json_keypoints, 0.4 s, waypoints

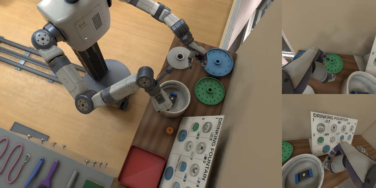R 670 -22 205, 11 26 -96, 94 -34 1, 5, tips 15 32 124, 16 60 125, 7 45 63, -10 43 56, -22 42 51. L 640 245 172, 44 -50 -74, -75 -66 0, 32, tips 14 -14 124, 15 -79 125, 6 -43 74, -10 -40 66, -21 -39 59. Base. Camera 800 -304 1177, -26 22 -94, 73 69 -4
{"right": {"points": [657.7, -53.6, 320.3, 658.6, -17.7, 205.1, 682.4, -26.4, 205.4], "thumb": [14.8, 32.1, 123.9], "index": [15.6, 59.7, 125.0], "middle": [6.9, 45.1, 62.9], "ring": [-10.1, 43.0, 55.9], "little": [-21.8, 41.5, 51.2]}, "left": {"points": [587.1, 304.7, 261.5, 621.1, 227.7, 172.2, 659.7, 262.1, 172.2], "thumb": [14.4, -14.3, 124.2], "index": [14.7, -78.7, 125.4], "middle": [6.4, -43.3, 74.0], "ring": [-10.2, -40.1, 65.9], "little": [-21.1, -39.5, 59.3]}, "base": [0.0, 0.0, 0.000]}

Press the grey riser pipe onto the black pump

{"right": {"points": [635.0, 17.7, 312.2, 633.2, 52.9, 197.1, 652.8, 48.8, 197.3], "thumb": [16.7, 47.2, 119.2], "index": [17.8, 44.8, 119.8], "middle": [6.9, 44.6, 63.1], "ring": [-10.4, 42.4, 56.1], "little": [-21.4, 41.5, 51.3]}, "left": {"points": [586.8, 305.1, 261.3, 620.6, 227.9, 172.0, 659.7, 262.6, 172.1], "thumb": [14.5, -14.0, 124.2], "middle": [6.5, -43.7, 73.4], "ring": [-10.3, -40.7, 65.0], "little": [-21.4, -39.5, 58.7]}, "base": [-0.1, -0.1, 0.000]}
